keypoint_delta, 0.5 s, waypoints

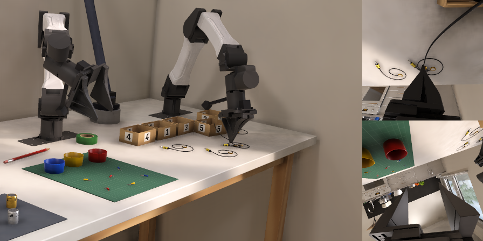R -179 346 1561, 85 43 -29, 40 -18 90, 75. L 196 450 1819, 18 95 -25, 83 -1 56, 0. Camera 471, 2 22 98, 100 -9 0

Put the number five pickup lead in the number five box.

L500488500500502501500502501
